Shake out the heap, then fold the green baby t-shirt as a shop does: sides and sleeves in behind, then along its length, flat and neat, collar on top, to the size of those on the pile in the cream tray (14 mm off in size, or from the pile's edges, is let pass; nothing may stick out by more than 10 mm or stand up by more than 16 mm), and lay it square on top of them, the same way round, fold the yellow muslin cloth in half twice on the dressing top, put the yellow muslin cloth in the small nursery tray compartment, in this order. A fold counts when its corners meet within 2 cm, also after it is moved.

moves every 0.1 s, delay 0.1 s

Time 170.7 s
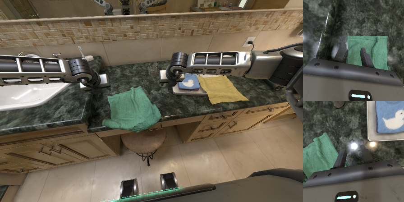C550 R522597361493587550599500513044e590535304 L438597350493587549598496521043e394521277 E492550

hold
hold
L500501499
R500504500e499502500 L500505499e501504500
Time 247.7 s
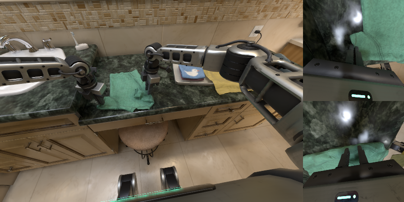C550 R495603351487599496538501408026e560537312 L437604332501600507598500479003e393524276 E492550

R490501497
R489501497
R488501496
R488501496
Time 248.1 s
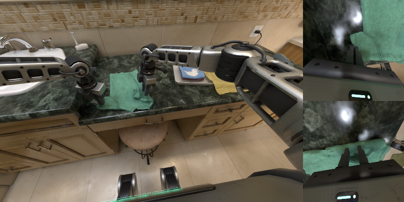C550 R490603349487599496538501408026e556537312 L437604332501600507598500479003e393524276 E492550

R488500496
R487500496
R485500496
R484500496500500501500
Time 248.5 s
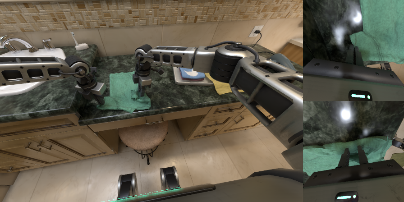C550 R485603348487599496538501408026e552537312 L437604332501600507598500479003e393524277 E492550

R483500495
R483500495500500501500
R482500495500500502500
R483500496
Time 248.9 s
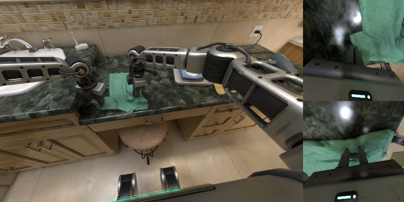C550 R477603346485599496538501408026e546538312 L437604332501600507598500479003e393524277 E492550

R484500496499500502500
R486500497499500502500
R488500497500500502500
R489499497500500502500
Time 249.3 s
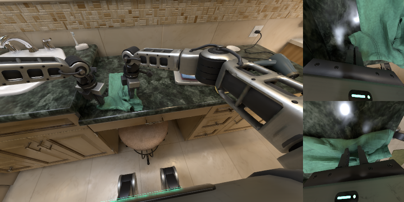C550 R471603344483598495538502407026e542538311 L437604332501600507598500479003e393524276 E492550

R492499498
R495499499499500502500
R498496500
R500491501500500502500
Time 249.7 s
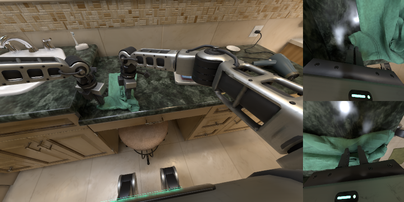C550 R468603343480598494538502407026e541539311 L437604332501600507598500479003e393524277 E492550

R501484502500500502500
R502480503
R503479504499500501500
R504480505
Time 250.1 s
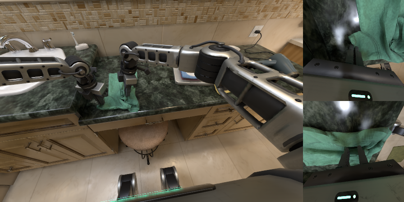C550 R468596344478597494538503407026e543535312 L437604332501600507598500479003e393524276 E492550

R508483506500500501500
R512486507
R518488510
R524488512
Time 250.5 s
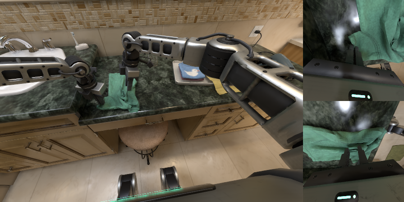C550 R472589347477597493538503407026e547532312 L437604332501600507598500479003e393524276 E492550

R529489513
R532489514
R534489515
R534490515
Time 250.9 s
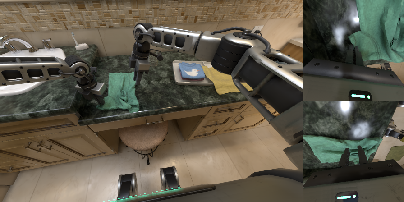C550 R485584353477597494538503407026e557530313 L437604332501600507598500479003e393524276 E492550

R533492514
R530493513
R525494511
R519495508
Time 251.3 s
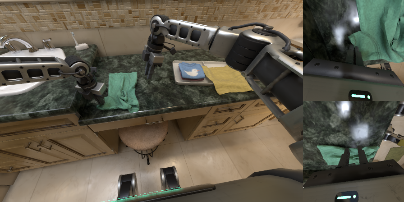C550 R499580359477597493538503407026e564528312 L437604332501600507598500479003e393524276 E492550

R510497504
R504498502
hold
R499500500
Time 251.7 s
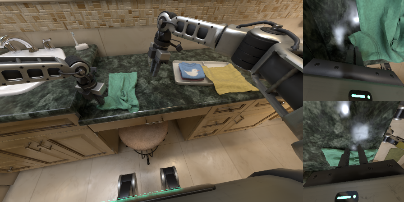C550 R503579360477597493538503407026e566528312 L437604332501600507598500479003e393524276 E492550

hold
hold
R498502498501497499500
R496503497502493499500
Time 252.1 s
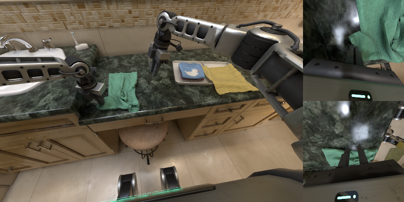C550 R502579360477597493538503408026e565528312 L437604332501600507598500479003e393524276 E492550

R494503496503491499500
R493503496504490499503
R492504495504488499500
R492504495504487498500
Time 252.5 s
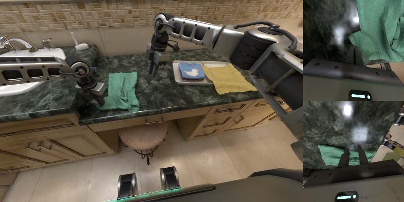C550 R500580359479598495551506414029e564528312 L437604332501600507598500479003e393524277 E492550

R491504495505486498500
R490504494505485498500
R490504494505484498500
R490505494505483498500
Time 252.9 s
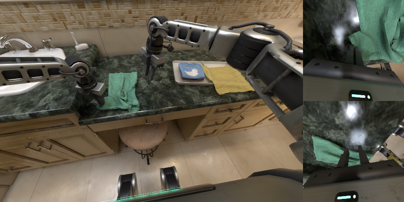C550 R496582356483599498568510428029e562528313 L437604332501600507598500479003e393524277 E492550

R489505493505483497500
R489505493505483497503
R489505494504483497500
R489505493504483497500
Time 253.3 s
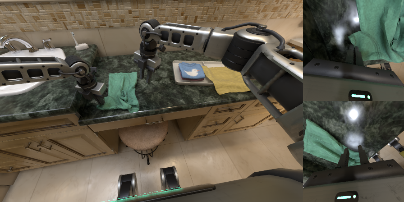C550 R491584353487599501585512448032e558528313 L437604332501600507598500479003e393524277 E492550

R489505493504483497500
R489505493504483497500
R489506494504483497500
R490506494504484496500
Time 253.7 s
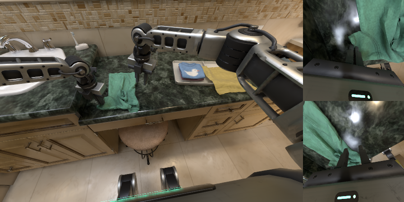C550 R486587350491600504596510472032e554529313 L437604332501600507598500479003e393524276 E492550

R490506494503485496500
R491506494503485497503
R492506495502486497500
R492506495502488497500
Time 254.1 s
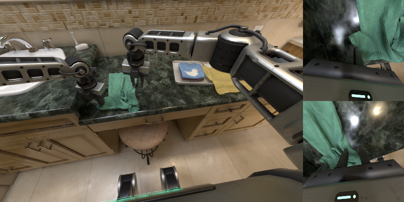C550 R482589348495600508600505495035e550529313 L437604332501600507598500479003e393524277 E492550

R493506496502489497500
R494507496502490498500
R495507497501492498500
R495507497501494498500
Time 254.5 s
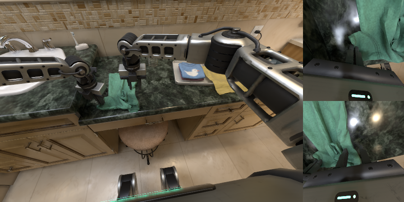C550 R479592346498599510599501511035e546530312 L437604332501600507598500479003e393524277 E492550

R497507498501496499500
R499507499500497500500
R500508500
R500509500
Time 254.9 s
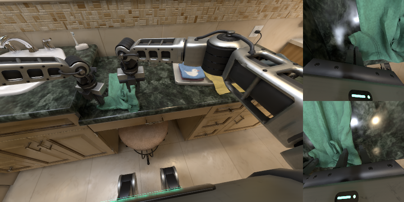C550 R478595345498599510599500517035e545532312 L437604332501600507598500479003e393524277 E492550

R500510500
R500511500
R500512500
R500512500
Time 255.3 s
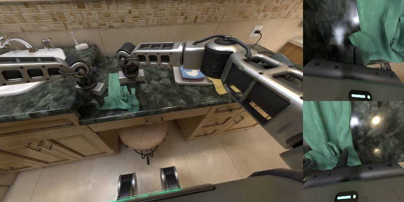C550 R478600345498599510599500517035e545534312 L437604332501600507598500479003e393524276 E492550

R500511500
R500510500
R500507500
R500504500
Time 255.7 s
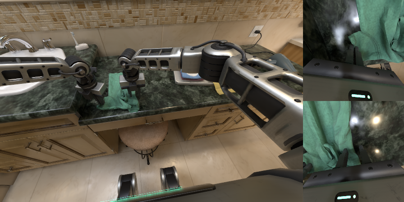C550 R478604345498599510599500517035e544536312 L437604332501600507598500479003e393524277 E492550

hold
R500502500
R500502500500500499496
hold
hold
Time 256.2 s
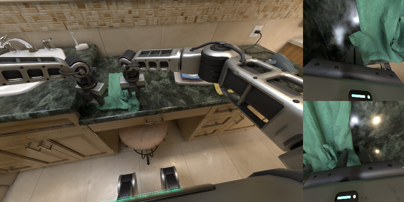C550 R478605346499599510599500517031e544536312 L437604332501600507598500479003e393524277 E492550

hold
R501502500500500500492
hold
hold
